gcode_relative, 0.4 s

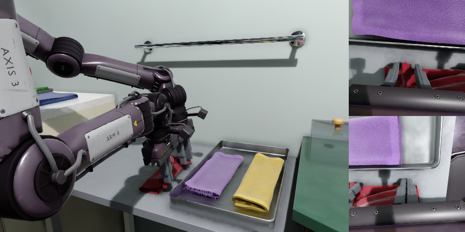R 452 -68 769, 19 0 -98, -91 -38 -18, 2. L 593 6 758, 10 -14 -99, -94 -35 -4, 32. Base. Camera 49 -569 1104, 64 73 -25, 75 -66 -4

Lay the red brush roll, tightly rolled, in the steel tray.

T1 G91 G1 X0.0 Y0.0 Z0.0 A0.0 B0.0 C0.0 S3.9
T2 G91 G1 X0.1 Y-0.8 Z-4.4
